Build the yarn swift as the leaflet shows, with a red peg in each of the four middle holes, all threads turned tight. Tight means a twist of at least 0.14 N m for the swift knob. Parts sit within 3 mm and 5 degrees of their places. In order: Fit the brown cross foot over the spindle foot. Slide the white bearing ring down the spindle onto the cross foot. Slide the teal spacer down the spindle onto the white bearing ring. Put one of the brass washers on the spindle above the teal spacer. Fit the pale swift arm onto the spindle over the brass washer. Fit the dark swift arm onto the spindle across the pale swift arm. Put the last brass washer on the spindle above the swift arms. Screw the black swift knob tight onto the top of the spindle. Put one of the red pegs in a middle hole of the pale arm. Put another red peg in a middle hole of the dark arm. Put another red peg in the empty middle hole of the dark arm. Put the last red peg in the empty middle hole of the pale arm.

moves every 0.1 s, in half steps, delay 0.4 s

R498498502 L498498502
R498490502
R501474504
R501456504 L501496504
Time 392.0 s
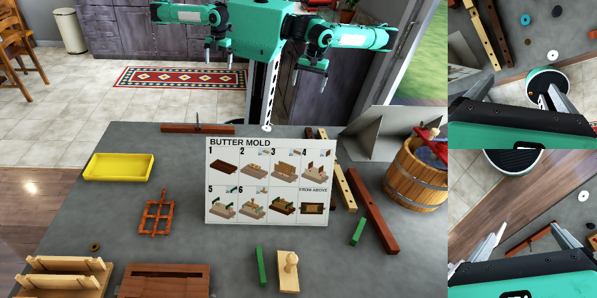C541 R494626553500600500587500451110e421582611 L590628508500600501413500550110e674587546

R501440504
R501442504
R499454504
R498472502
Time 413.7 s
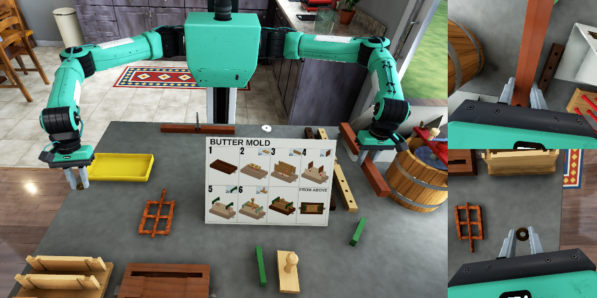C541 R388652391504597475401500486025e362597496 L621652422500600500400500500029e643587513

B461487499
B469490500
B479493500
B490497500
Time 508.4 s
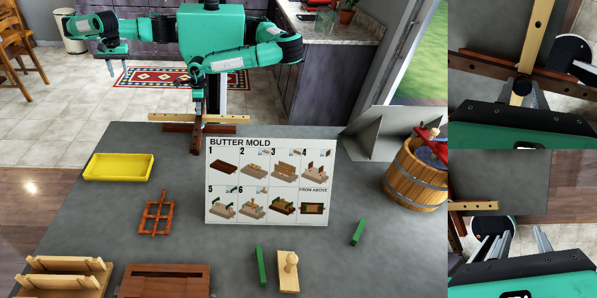C541 R388623517500600500401500485046e325593580 L472662510500600500505500600034e562584501

L503506499497538501500
L503506499497562501500e498504499
L503506499496582500500
L503506499496570500500
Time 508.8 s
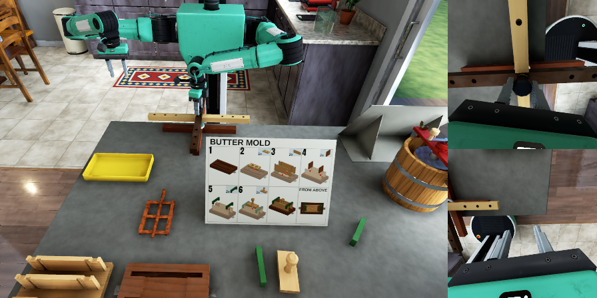C541 R388623517500600500401500485046e325593580 L472662511500600501532500595034e562585500

L503506499497546501500
L503506499497536501500
L503506499497534503500
L503506499497534503500e502500501
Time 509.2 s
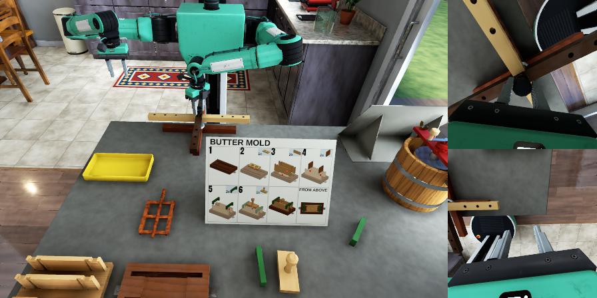C541 R388623517500600500401500485046e325593580 L472663511500600501573499568034e562586500

L503506499497538501500
L503506499497562501500
L503506499497588503500
L503506499497598503500e500506500
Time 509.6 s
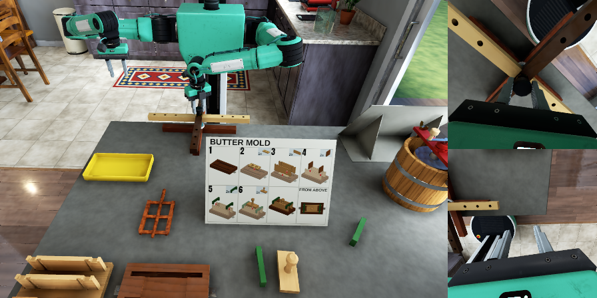C541 R388623517500600500401500485046e325593580 L472663511500600501589500546034e562586500

L501506498497596503500
L501506498497574503500
L501506498497546501500
L500506500497534501500
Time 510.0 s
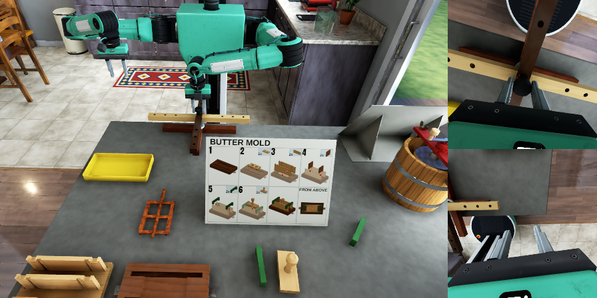C541 R388623517500600500401500485046e325593580 L472663511500600500599500489034e562587500

L500506500499534502500
L501506498499534502500
L500506500497538501500
L500506500497562501500e498504499
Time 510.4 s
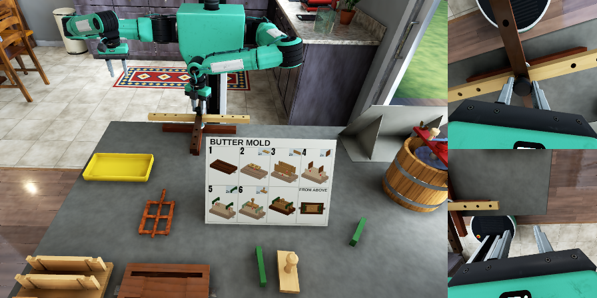C541 R388623517500600500401500485046e325593580 L472663511500600500586500449034e562587500

L500506500497586501500
L500506500497598501500
L500506500497592501500e500504500
L500506500497558501500
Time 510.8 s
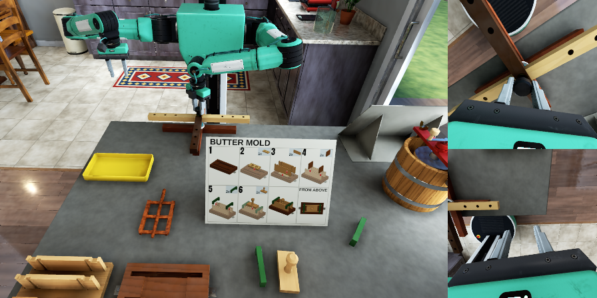C541 R388623517500600500401500485046e325593580 L472663511500600500563500422034e562588500

hold
hold
hold
L502498501500500500500
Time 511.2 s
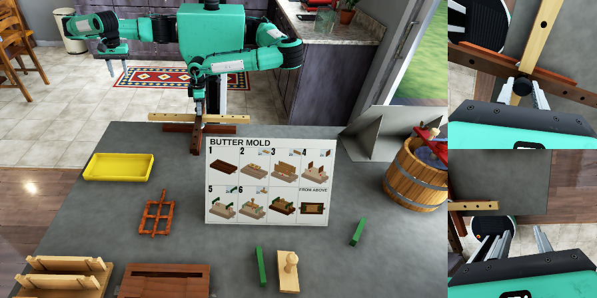C541 R388623517500600500401500485046e325593580 L472663511500600500507500400034e563588500

hold
hold
hold
hold
hold
